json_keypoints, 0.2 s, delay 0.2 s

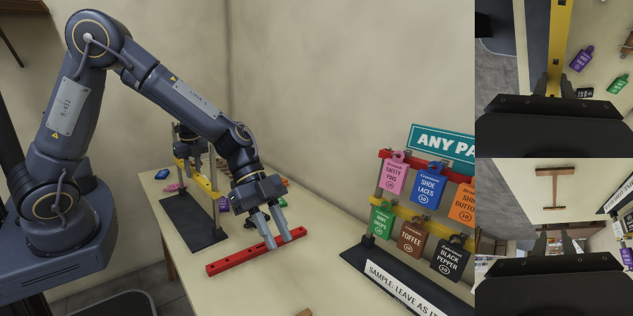R 453 -522 228, 5 -70 -72, 100 6 1, 29. L 446 -49 179, 1 0 -100, 100 6 1, 25. Base. Camera 201 -821 559, 45 81 -38, 87 -49 -2
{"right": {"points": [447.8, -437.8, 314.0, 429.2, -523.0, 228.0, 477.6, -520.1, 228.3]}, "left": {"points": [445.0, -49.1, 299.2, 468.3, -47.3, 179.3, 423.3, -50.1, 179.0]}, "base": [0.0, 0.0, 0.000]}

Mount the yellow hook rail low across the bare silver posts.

{"right": {"points": [447.6, -437.8, 314.0, 429.2, -522.9, 228.1, 477.6, -520.0, 228.5]}, "left": {"points": [445.1, -48.8, 299.4, 475.8, -46.4, 179.6, 415.8, -50.1, 179.2]}}
